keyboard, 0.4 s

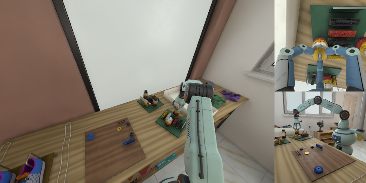R 397 663 636, 0 100 -1, -96 0 -28, 32, tips 0 -25 132, 20 11 132, -21 11 132. Base. Camera 780, 0 58 81, 100 0 0

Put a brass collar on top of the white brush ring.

> a1 r13 z9 thumb 0 -10 3 index 11 7 4 middle -11 5 3
